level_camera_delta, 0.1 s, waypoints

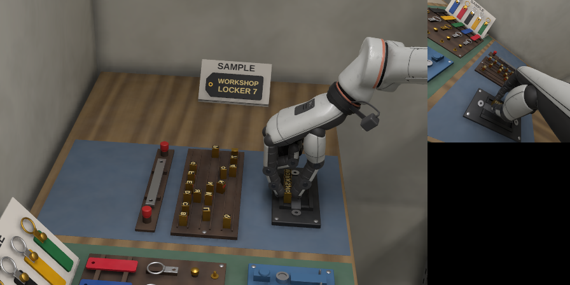R 161 760 1110, -1 100 -1, -99 -1 14, 0, tips 22 52 176, 23 82 178, 9 64 89, -15 61 80, -31 60 72. Base. Camera 799, 1 51 86, 100 -3 0

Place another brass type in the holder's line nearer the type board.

R500500501500500500501t500499500i500501500m500500500r500500501l501500500 B500500500
